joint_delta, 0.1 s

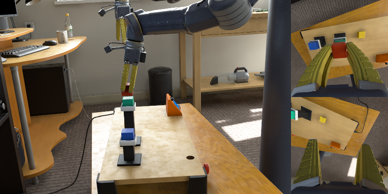R joints 56 26 -60 80 98 -119 73, 656 -189 444, 0 0 -100, 20 -98 0, 110. L joints 45 17 -63 74 65 -92 69, 656 103 302, 22 -3 -98, -11 -99 0, 37. Camera 653 1216 594, -5 -96 -29, -100 7 -5

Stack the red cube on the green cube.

L500499500498499502499490
